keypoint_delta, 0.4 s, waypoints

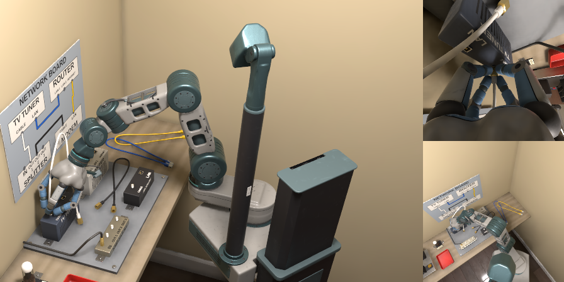R -388 1195 1201, -46 81 -37, -1 -41 -91, 15, tips 0 -16 158, 19 0 158, 0 18 158, -17 0 158. Base. Camera 1312, 4 61 79, 100 -7 0

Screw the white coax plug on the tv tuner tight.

R515500459481495559460507593t500508497i485500494m500489495r512500495 B500500500
